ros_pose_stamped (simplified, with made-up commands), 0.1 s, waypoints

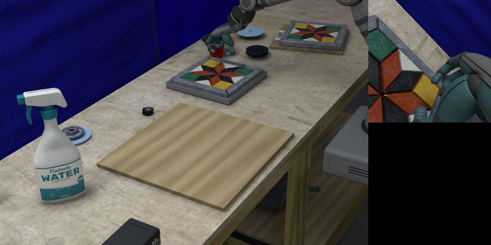R 601 -13 75, -1 3 -100, 100 -4 -1, 25, tips 13 14 90, 13 65 91, 5 37 59. Base. Camera -273 1466 802, 50 -72 -49, -83 -55 -4
pose: {position: {x: 0.6007, y: -0.0128, z: 0.0748}, orientation: {x: -0.720, y: -0.694, z: -0.007, w: 0.013}}
gripper: {position: 0.0249}
thumb: {thumb_x: 0.0132, thumb_y: 0.0136, thumb_z: 0.0903}
index: {index_x: 0.0134, index_y: 0.0650, index_z: 0.0915}
middle: {middle_x: 0.0053, middle_y: 0.0370, middle_z: 0.0586}
base: {forward: 0.0000, left: 0.0000, turn_left: 0.000}

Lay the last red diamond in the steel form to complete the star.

pose: {position: {x: 0.5777, y: -0.0049, z: 0.1208}, orientation: {x: -0.717, y: -0.697, z: -0.012, w: 0.013}}
gripper: {position: 0.0242}
thumb: {thumb_x: 0.0132, thumb_y: 0.0145, thumb_z: 0.0905}
index: {index_x: 0.0134, index_y: 0.0657, index_z: 0.0923}
middle: {middle_x: 0.0053, middle_y: 0.0371, middle_z: 0.0626}
base: {forward: 0.0000, left: -0.0007, turn_left: 0.000}
